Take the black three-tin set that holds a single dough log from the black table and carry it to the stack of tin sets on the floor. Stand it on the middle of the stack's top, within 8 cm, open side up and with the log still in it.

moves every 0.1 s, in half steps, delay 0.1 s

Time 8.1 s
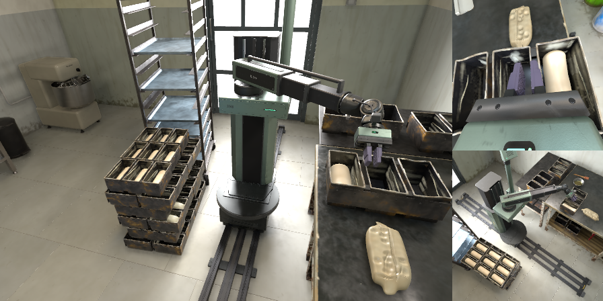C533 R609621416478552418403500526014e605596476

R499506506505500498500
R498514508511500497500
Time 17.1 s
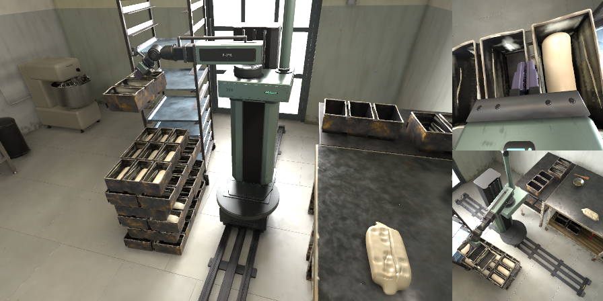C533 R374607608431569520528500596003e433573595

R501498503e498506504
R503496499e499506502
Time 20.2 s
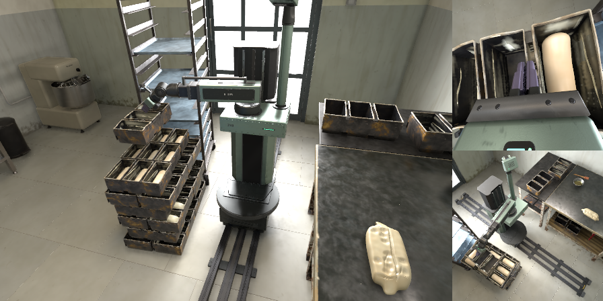C533 R374658608431570521528500596003e433624595

R503548499e499542502
R503546499e502542501
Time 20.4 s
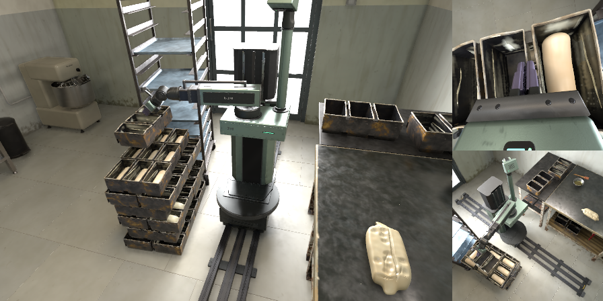C533 R374664608431570520528500596003e432631595

R503544499e503542499
R503544499e502542501
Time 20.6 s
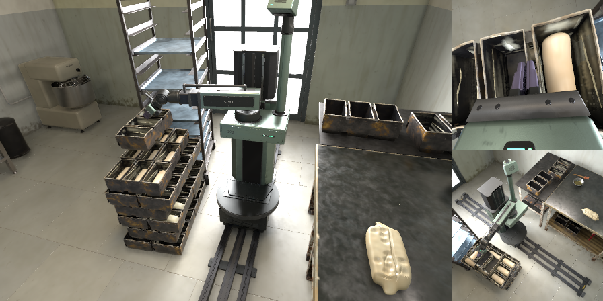C533 R374669608431570520528500596003e432636595

R504546497e502542501
R504548500e502542501
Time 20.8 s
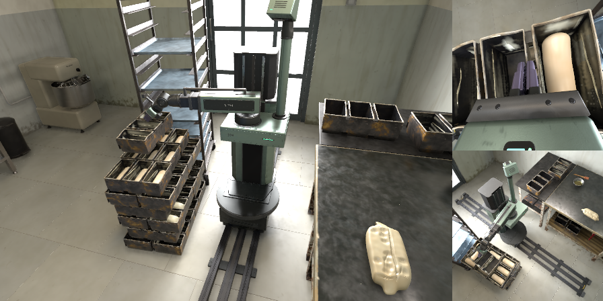C533 R374673608431570520528500596003e432639595

R504544500e502542501
R503544499e503542499
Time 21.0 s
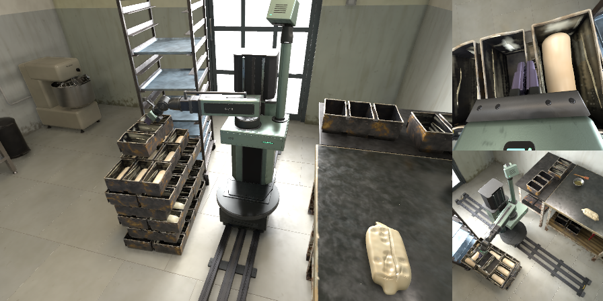C533 R374679609431570520528500596003e433646595

R504544497e502542501
R503544499e502542501
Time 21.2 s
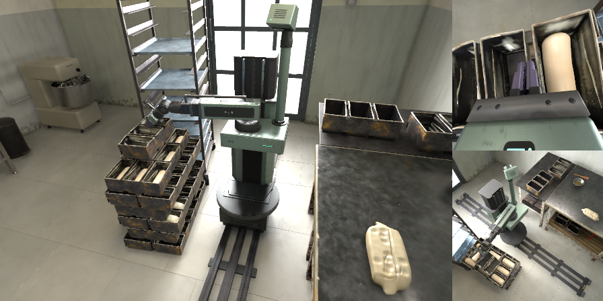C533 R374683608431570521528500596003e432649595

R503540499e504542500
R503532499e507542499
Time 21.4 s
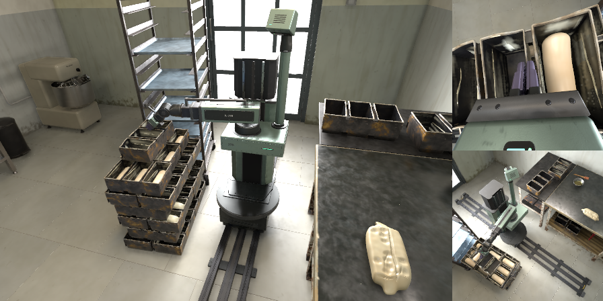C533 R374688608431569520528500596003e433654595

R504524497e507532499
R503518499e504524497
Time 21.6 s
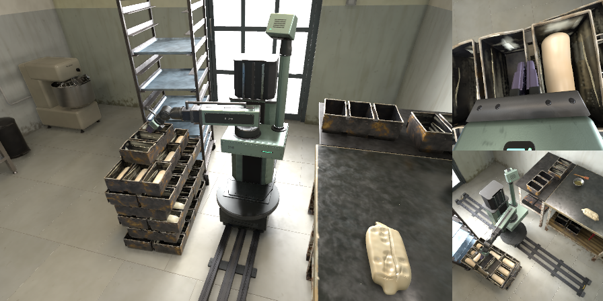C533 R374692608430569520528501596003e433659595

R503510499e504516497
Re498510499
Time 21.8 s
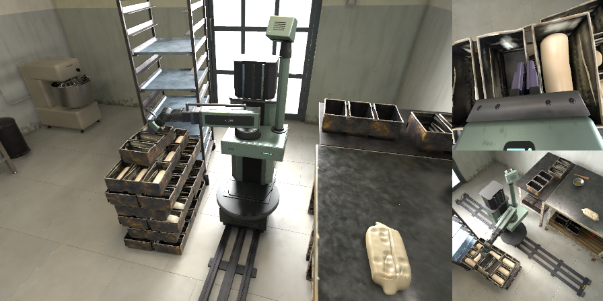C533 R374693608430568520528501596003e433660595

hold
hold
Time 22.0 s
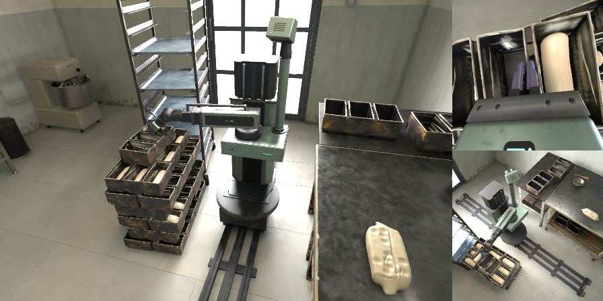C533 R374694608430568520528501596003e433661595

R498510499502500496511
R497510496
R497504496502500501500
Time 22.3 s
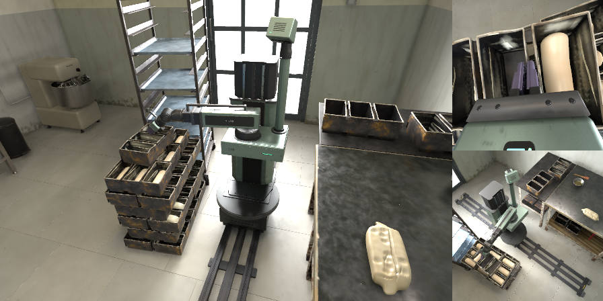C533 R374694608430568520528501596003e433661595

R497494496502500505500
hold
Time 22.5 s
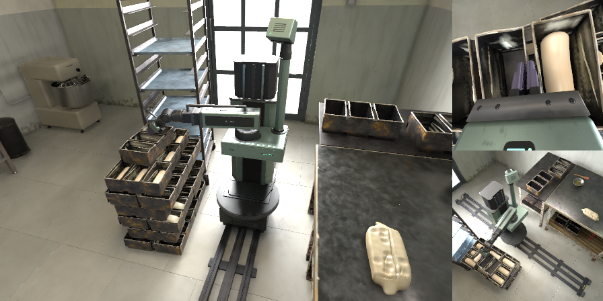C533 R374695608430568520528500596004e433661595

R500498500502500501500
hold
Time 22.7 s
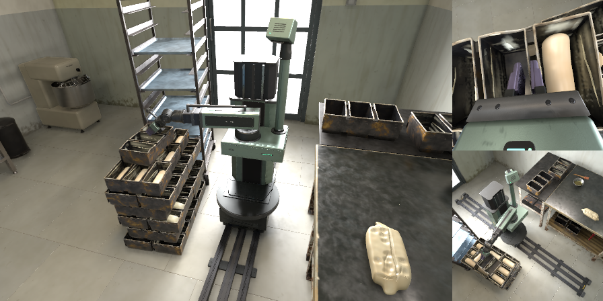C533 R374694608428567521528500596014e434661595

R500500500
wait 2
R500496500
